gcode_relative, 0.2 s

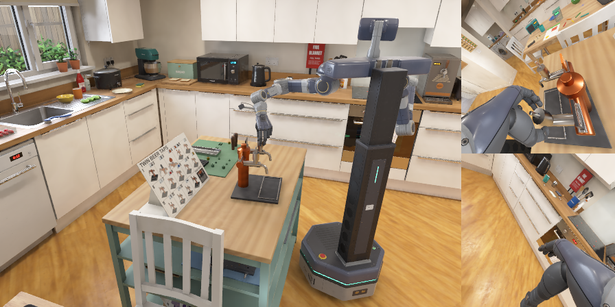R 331 -404 255, 0 0 -100, 100 0 0, 96, tips 15 -12 123, 21 106 124, 4 106 125, -13 107 122, -28 104 102. L 3 596 246, 1 0 -100, 100 -2 1, 41, tips 15 -19 124, 24 -75 125, 7 -75 126, -10 -41 66, -22 -39 60. Base. Camera -1458 1060 877, 89 -18 -42, -21 -98 0

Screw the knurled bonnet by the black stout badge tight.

T1 G91 G1 X-0.4 Y0.0 Z0.2
T2 G91 G1 X-0.1 Y-0.4 Z0.8 A-0.1 B0.3 C21.1 S41.3
